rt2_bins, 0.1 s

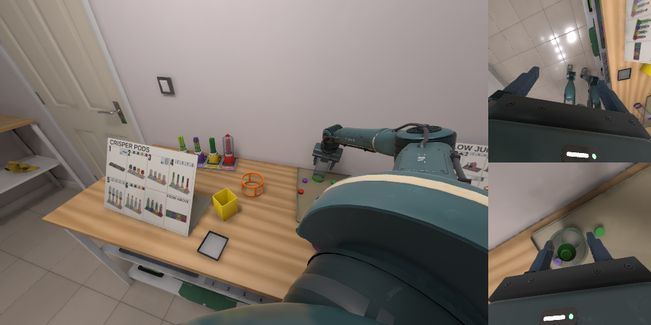R 325 -769 95, 10 -33 -94, -95 -30 1, 63. L 473 236 385, 0 0 -100, 0 -100 0, 110. Base. Head -41 36. Camera 95 -57 570, 61 -53 -58, -66 -75 0

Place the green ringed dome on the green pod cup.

0 128 128 128 128 128 128 130 128 128 128 128 128 128 0 128 128 128 128 128
